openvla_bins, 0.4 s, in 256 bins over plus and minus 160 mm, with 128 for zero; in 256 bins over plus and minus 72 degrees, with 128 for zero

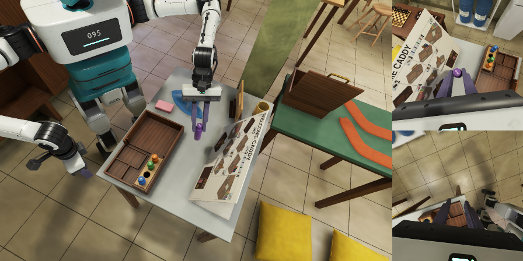R -414 147 778, -10 51 85, -60 -71 36, 42. L 11 -10 787, -5 85 52, -99 2 -12, 27. Base. Camera 935, 10 -51 -86

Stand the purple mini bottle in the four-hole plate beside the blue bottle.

128 128 128 128 128 128 83 58 166 112 126 139 146 43 128 128 128
